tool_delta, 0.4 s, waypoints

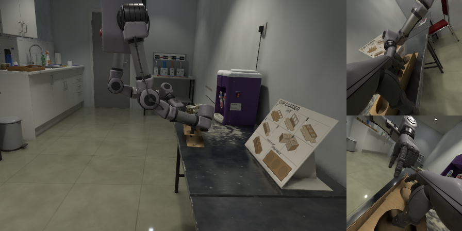R 119 407 1273, -17 93 31, -13 -33 93, 65, tips 14 0 124, 27 115 120, 5 44 74, -11 40 66, -27 38 59. L 41 371 1329, 14 97 -18, -61 23 76, 72, tips 15 12 123, 26 -105 124, 5 -44 74, -11 -40 66, -27 -37 60. Base. Camera 1192, 1 25 97, 100 -5 0

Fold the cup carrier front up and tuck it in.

R495492496500502499501t500500500i500499501m500499500r500500500l500500500 L493491505500499496501t499500500i500499500m500500500r500500500l500500500 B500500500
